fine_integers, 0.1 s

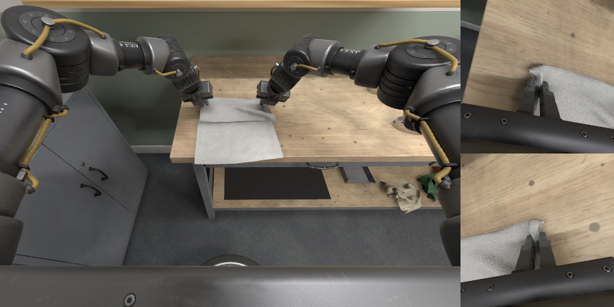R 737 -137 177, 47 15 -87, -1 -98 -18, 9. L 735 106 178, 47 -16 -87, 0 -98 18, 10. Base. Head 0 54. Camera 123 0 674, 58 0 -81, 0 -100 0
73697,-13718,17729,-28805,726,-7232,875,73456,10649,17780,28806,575,7164,974,0,0,0,14,9477

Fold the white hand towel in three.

75441,-13838,17669,-28683,816,-7736,476,75426,10632,17712,28652,641,7805,523,13,0,-1,14,9475
